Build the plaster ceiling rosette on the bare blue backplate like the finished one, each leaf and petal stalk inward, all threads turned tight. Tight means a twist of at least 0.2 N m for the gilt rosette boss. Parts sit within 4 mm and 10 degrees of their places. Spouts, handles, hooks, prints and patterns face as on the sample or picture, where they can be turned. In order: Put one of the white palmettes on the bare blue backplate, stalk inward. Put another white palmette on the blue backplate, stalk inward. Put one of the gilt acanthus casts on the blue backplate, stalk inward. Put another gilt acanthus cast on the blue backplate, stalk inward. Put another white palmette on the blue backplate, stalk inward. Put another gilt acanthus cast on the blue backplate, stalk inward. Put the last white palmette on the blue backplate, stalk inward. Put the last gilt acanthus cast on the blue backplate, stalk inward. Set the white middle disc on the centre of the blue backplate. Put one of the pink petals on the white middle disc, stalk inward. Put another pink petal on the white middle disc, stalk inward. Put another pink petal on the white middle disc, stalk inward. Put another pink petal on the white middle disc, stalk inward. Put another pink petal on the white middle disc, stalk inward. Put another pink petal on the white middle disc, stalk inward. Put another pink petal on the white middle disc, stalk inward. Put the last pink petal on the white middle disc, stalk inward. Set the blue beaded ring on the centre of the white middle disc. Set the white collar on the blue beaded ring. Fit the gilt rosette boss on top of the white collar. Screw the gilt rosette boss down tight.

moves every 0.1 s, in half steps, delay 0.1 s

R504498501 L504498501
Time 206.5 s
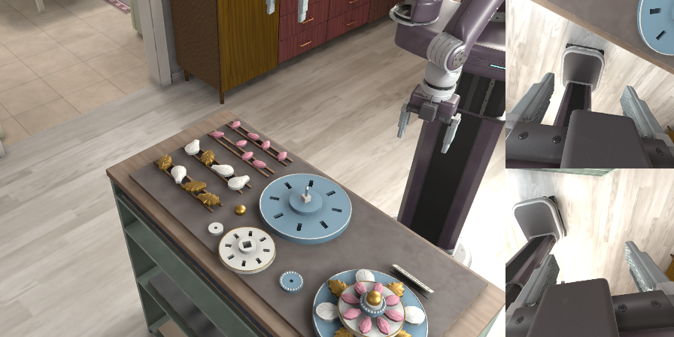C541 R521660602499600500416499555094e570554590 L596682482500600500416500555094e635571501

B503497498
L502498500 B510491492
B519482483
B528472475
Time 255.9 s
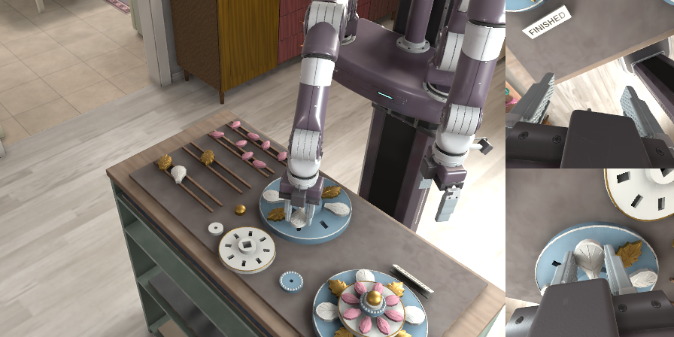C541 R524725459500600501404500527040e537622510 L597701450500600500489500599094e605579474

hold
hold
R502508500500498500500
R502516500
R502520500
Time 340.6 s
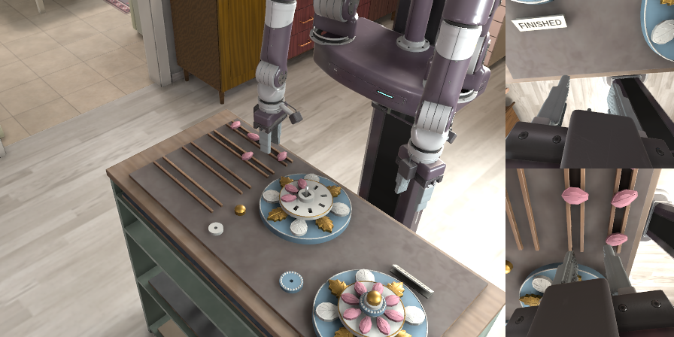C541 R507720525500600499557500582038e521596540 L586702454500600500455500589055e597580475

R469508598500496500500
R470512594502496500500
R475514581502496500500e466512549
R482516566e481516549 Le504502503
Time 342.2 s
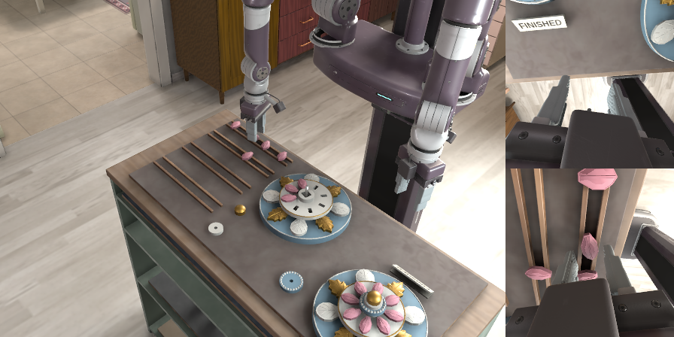C541 R498733553500600500551500586038e508606558 L586702454500600500455500589055e597580475

R502506502
hold
hold
R500498500500500500496
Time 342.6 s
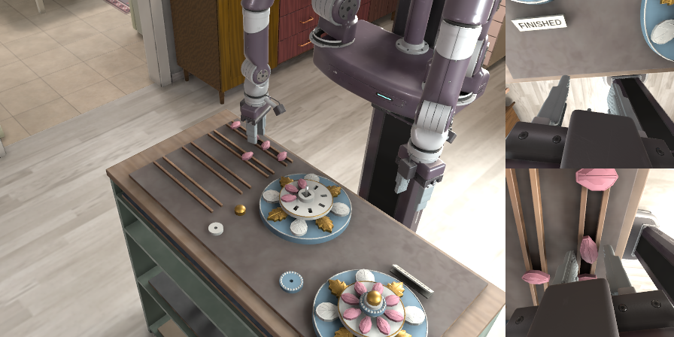C541 R498735553500600500551500586038e507609558 L586702454500600500455500589055e597580475

hold
R502498500500500500496
hold
R502498502500500500496
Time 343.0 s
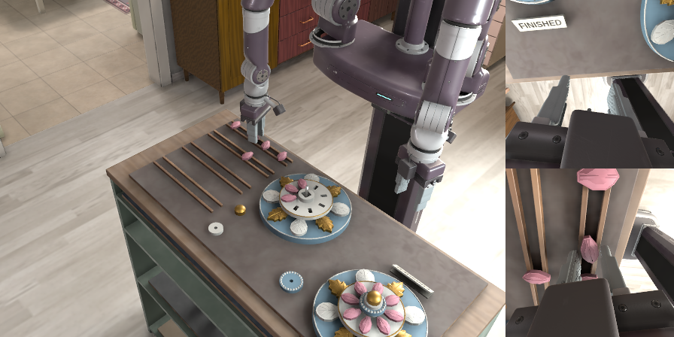C541 R498735553500600500551500586030e507608558 L586702454500600500455500589055e597580475

hold
R502500502500500500496
hold
R502500500500500500496
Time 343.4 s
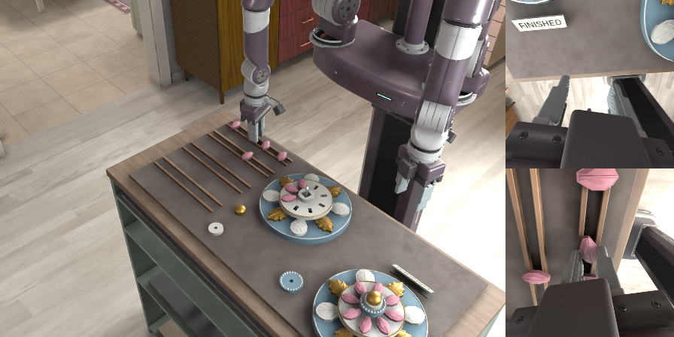C541 R498735553500600500551500586023e507608558 L586702454500600500455500589055e597580475

hold
R502496500500500500496
R502482502500500500505
R502466498
R514452482500494500500
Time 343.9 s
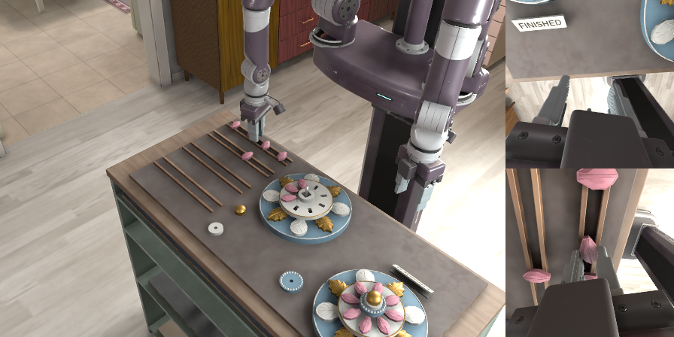C541 R498733553500600500551500586021e508607558 L586702454500600500455500589055e597580475

R528446460500486500500
R544454437500480500500
R554466420500476500500
R557478411500476500500
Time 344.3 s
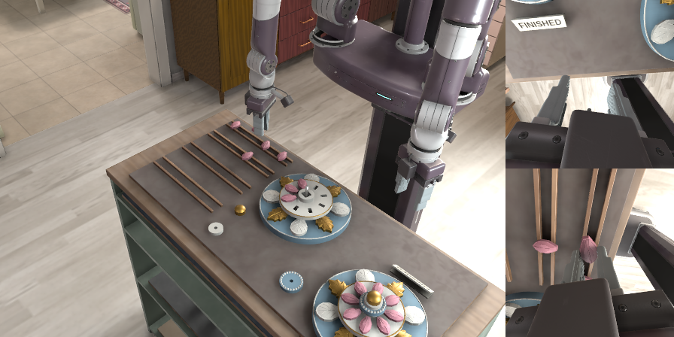C541 R504723545499600500544500590021e516598554 L586702455500600500455500589055e597580475

R560484409498476498500
R560486409498476498500
R562486410498476498500
R562486410498476498500
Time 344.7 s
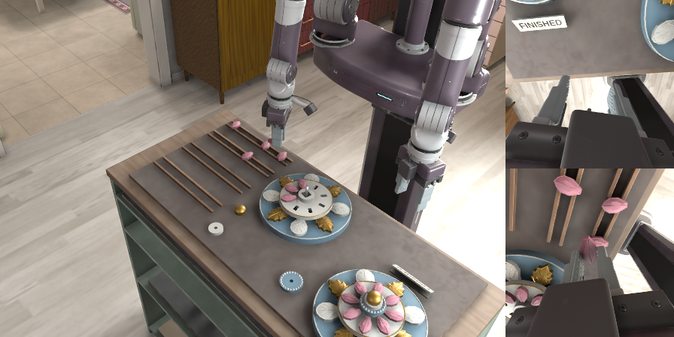C541 R516719526499600501527499596021e528596544 L586702454500600500455500589055e597580475

R560486409498476498500
R560486407498476500500
R560488407498478500500
R560488409498478498500
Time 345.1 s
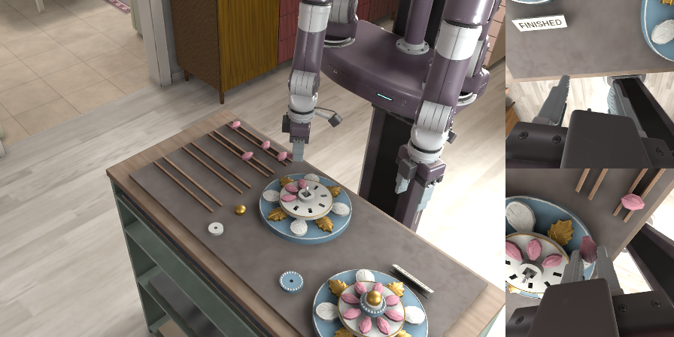C541 R528717506499600501510499599021e538597535 L586702454500600500455500589055e597580475

R559490411498476498500
R553496422498478500500
R545500435498482500500
R530506457498488498500
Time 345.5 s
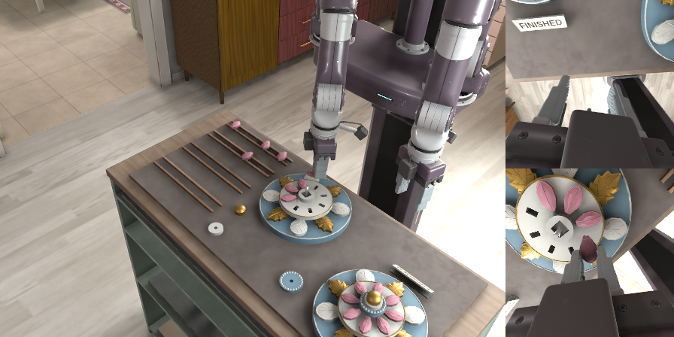C541 R540715488499600501494499600021e546601527 L586702454500600500455500589055e597580475

R517510475498492498500
R506508491
R502502498
hold
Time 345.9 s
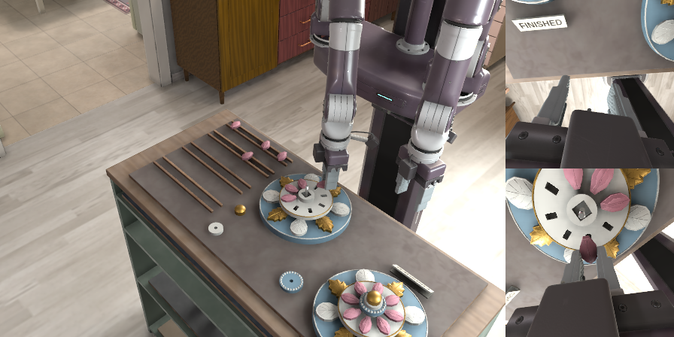C541 R544717481500600501488499599021e548604523 L586702454500600500455500589055e597580475

hold
R501516504500498500500
R501532504500496500500
R499534504
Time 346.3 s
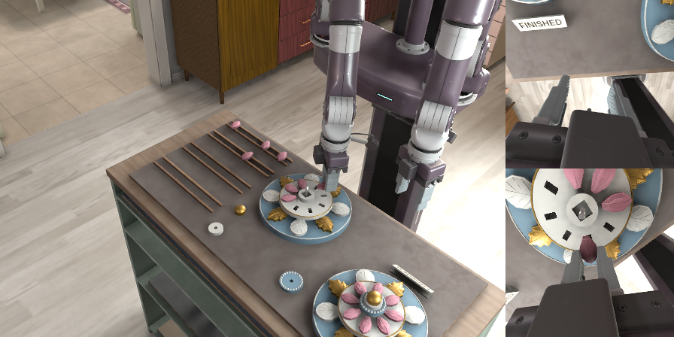C541 R545719481500600501487499599021e549605523 L586702454500600500455500589055e597580475

R499528504
R499520504
R501514504
R502514502
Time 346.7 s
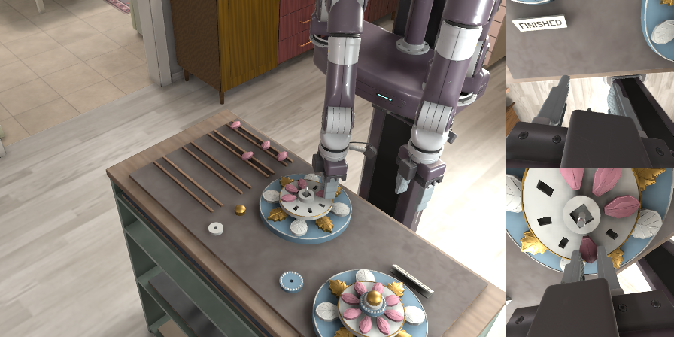C541 R545725481500600500486500599021e548610521 L586702454500600500455500589055e597580475

R500516502
R500512502
hold
hold
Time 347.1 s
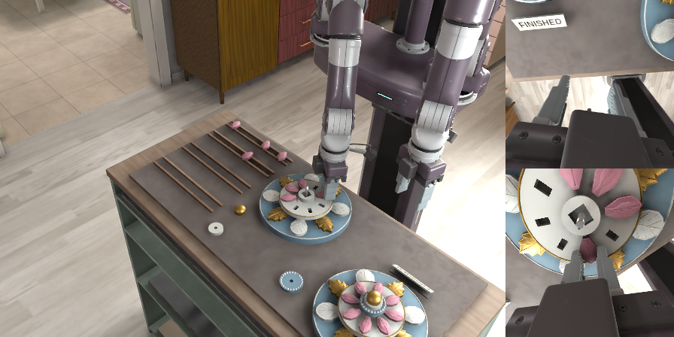C541 R545726481499600500487500599021e548611520 L586702455499600500455500589055e597580475

R500514502500500500504
R500516502
R500518502
R500520502
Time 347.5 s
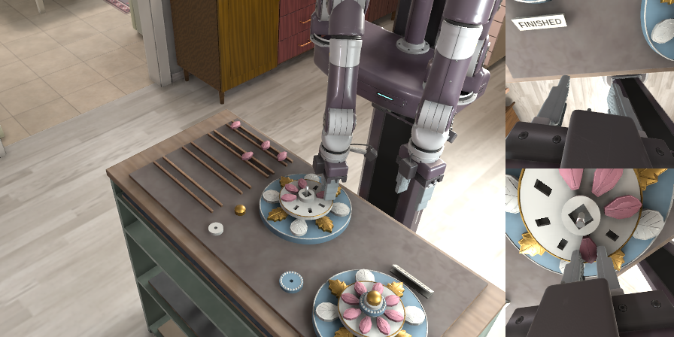C541 R545726481499600500487500599021e549611520 L586702455499600500455500589055e597580475

hold
hold
R500510502501500496505
R500500502500502498500
R500498502
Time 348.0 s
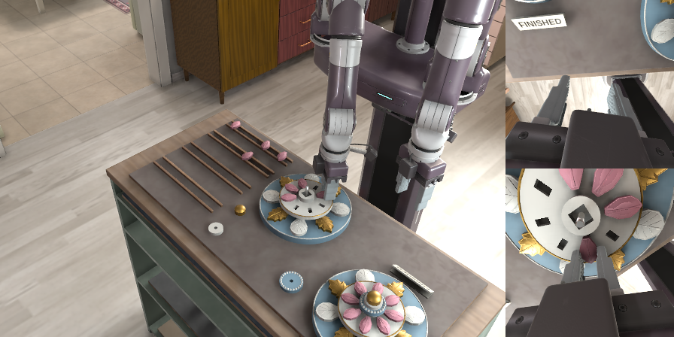C541 R545726481499600500487500599021e549611520 L586702455499600500455500589055e597580475

hold
R500498502498500500500
hold
hold
